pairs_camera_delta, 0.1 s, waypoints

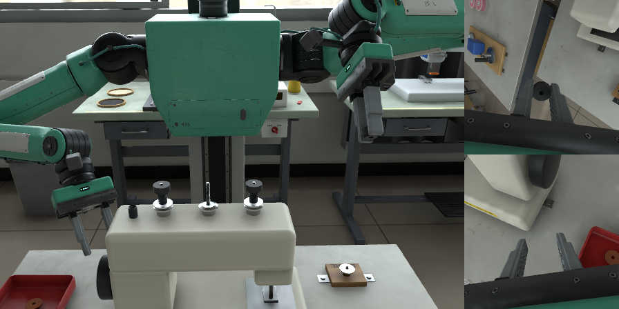R -249 170 815, 39 89 -22, -82 23 -53, 43. L 209 -36 652, 1 95 -32, -14 32 94, 23. Base. Camera 576, 0 -92 -39

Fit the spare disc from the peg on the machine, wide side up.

R: position x=+97 y=-16 z=+9 rotation rx=+0.1 ry=-4.9 rz=-2.0 | L: position x=+0 y=+0 z=+0 rotation rx=+0.0 ry=+0.0 rz=+0.1 grip=-11 | base forward=+0 left=+0 turn_left=+0.0
